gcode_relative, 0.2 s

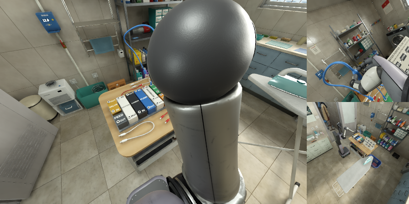R 577 -287 1214, 80 60 -7, 60 -80 0, 3, tips 15 27 90, 15 47 92, 5 38 53, -8 36 47. Base. Head -28 48. Camera 120 -38 1374, 59 -32 -74, -47 -88 0

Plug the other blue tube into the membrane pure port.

G91 G1 X3.1 Y3.6 Z-41.8 A0.0 B0.0 C-0.8 S0.0
